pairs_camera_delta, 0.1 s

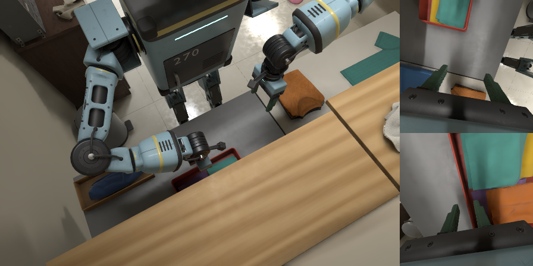R 2 116 978, 6 37 93, 47 81 -35, 32. L 216 -119 862, -2 51 86, -46 -77 45, 80. Base. Camera 1045, -6 -37 -93

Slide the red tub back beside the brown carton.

R: position x=+1 y=+6 z=+14 | L: position x=+0 y=+0 z=+0 | base forward=+0 left=+0 turn_left=+0.0
